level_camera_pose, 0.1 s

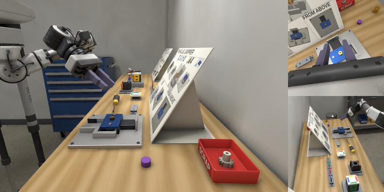R -118 107 505, 73 63 -25, -32 0 -95, 34. Base. Camera 1065, 0 28 96, 100 1 0
R470527376573563475468500405034 B500500500

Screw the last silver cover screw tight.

done
